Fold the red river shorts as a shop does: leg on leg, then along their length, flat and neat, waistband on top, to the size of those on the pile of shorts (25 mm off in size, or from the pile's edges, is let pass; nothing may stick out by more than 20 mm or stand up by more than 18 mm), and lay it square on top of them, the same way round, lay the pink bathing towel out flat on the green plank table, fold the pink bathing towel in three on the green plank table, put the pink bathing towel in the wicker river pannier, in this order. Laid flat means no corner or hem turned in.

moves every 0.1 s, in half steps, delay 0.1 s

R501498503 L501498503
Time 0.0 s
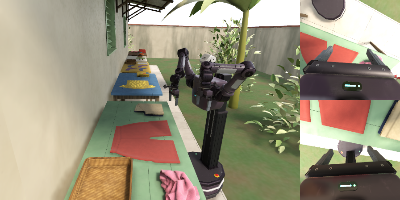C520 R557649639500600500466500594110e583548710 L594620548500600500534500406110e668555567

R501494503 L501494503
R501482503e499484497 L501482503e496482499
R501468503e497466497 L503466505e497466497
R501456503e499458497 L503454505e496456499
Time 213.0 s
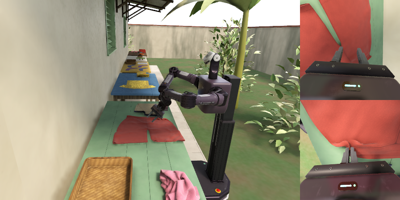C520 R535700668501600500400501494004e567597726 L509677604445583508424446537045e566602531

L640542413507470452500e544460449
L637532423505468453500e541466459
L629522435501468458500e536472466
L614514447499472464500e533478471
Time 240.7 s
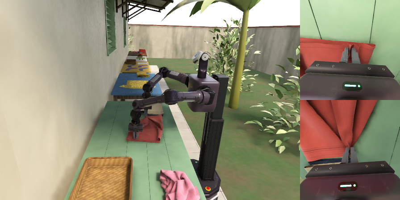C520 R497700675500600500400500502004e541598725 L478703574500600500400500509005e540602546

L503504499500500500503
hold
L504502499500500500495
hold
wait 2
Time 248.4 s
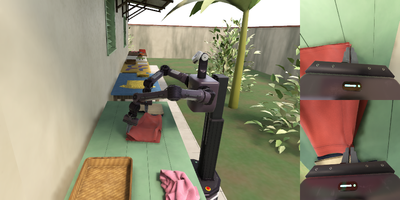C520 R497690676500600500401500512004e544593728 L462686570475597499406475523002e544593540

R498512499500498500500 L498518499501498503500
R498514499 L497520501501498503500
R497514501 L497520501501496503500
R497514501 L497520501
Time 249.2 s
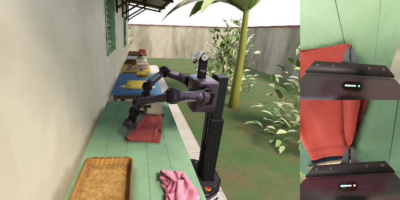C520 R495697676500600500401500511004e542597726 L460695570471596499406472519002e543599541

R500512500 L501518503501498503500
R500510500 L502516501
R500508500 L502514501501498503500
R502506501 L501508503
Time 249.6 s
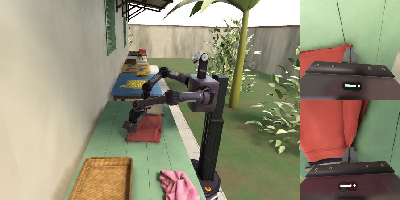C520 R495699676500600500400500510004e541598725 L460700571470595499406471517002e542601541

hold
hold
hold
R502502501500500500510 L503500499500500500510
R500502500500500500506 L503500499500500500507
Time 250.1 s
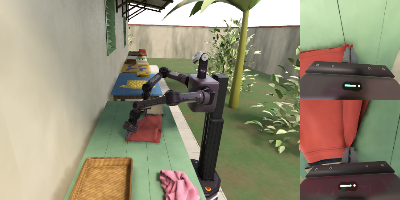C520 R495700676500600500400500510004e541598725 L460700571470595499406470516002e542602541

hold
R503500499 L502498501
hold
R503498499500498500497
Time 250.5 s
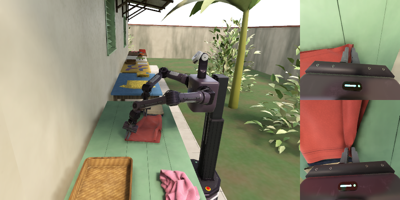C520 R495700676500600500400500510010e541599725 L460700571470595499406470517009e542602541

hold
R502498501500500500504
R502498501500502500519 L503498499500500500516
hold
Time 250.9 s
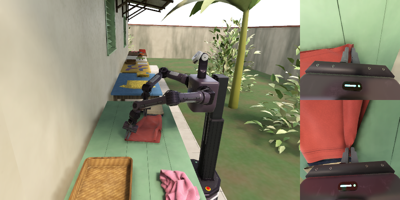C520 R495700676500600500400500509006e541599725 L460700571470595499406470517009e542602541

R500500500500500500525 L500500500499500502525
hold
L502500501500500500500
L503498499
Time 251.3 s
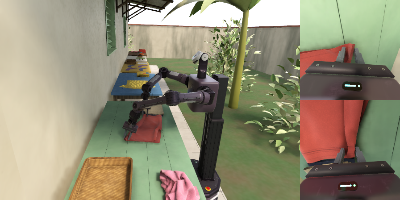C520 R495700676501600500400501509034e541599725 L459701571469595499406470517034e542602541

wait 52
R501496498
hold
R503498499
hold
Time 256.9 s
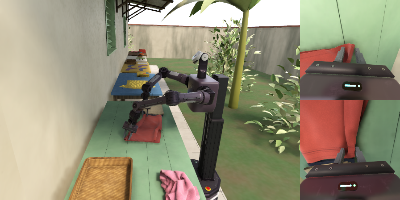C520 R494700676500600500400500509034e541599725 L459701571469595499406470517034e542602541

hold
R503486499499498502504 L504486499501498498504
R503472499499498502513 L506472500501498498514
R503458499500496500500 L511454499501498498500e501476503
R505448497500494500520 L517442499502494494521e503468503
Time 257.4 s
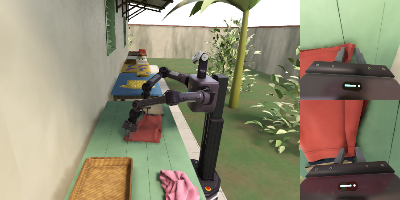C520 R495697676500600500400500508034e541597726 L460698571470595499406471516034e542601541

R504448493500486500500 L521444501504484493500
R505454491501478503516 L525452500506476494517
R507460485501474503500e501474490 L527460500506470494500
R508464482501470503506 L529462501506468494506
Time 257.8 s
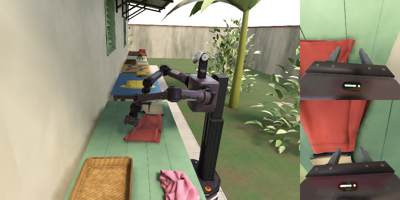C520 R495687675499600500400499498060e543592726 L464686571474597498403474504060e544595539

R507466477501470503500 L534466505506468494500
R511468474501470503505 L537466504506468494505
R511470472501470504500 L536470505508468494500
R510474470501470504506 L538474506508468494506
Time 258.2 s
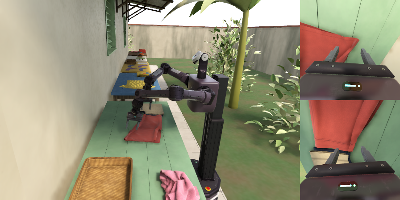C520 R497679670497600501403497475071e543587724 L471678572479598497405479479071e547592536

R510478470501470503500 L538478506506468494500e503490499
R511482468501470503504 L536480505506468494504e504484501
R510486470501472503500 L534482505506466494500e503482503
R509488471501472503503 L532484506506466494503e505480504
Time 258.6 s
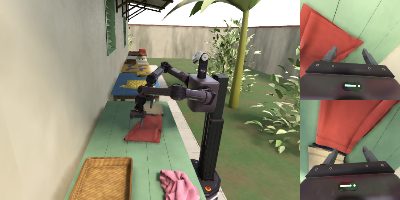C520 R498674663494600500412495453081e543584721 L478673573484599498412485454081e549589533

R510490470501472503500 L532486506504468493500e504478506
R510492470501472503503 L532486506502468494503e504478508
R508490469503474503500 L530486506502466494500e503486505
R509492467503474503504 L530488506504466495503e503490503
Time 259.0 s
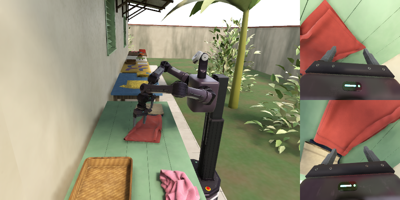C520 R500672656492600500425494435087e542581717 L485670575489599498427491433087e551584533

R509492467501474503500 L529488507504468495500e504482506
R509492467501474503500 L530488506502468494503e504482508
R509494467503474503500 L529490507502466494500e500490506
R509494465503474503506 L527490507501466496503e501492503
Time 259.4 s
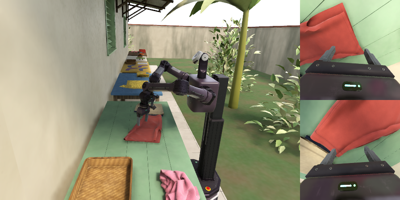C520 R502671649490600500440494421091e540579712 L491668576493600498447495416093e553580533

R508494463501472503500 L527492507503468497500e502494501
R508496463501474503500 L527494507504468495503e504494501
R507496465503476503500 L525494506502468494500e501496503
R508496469503478503503 L523496507502472494500e497502501
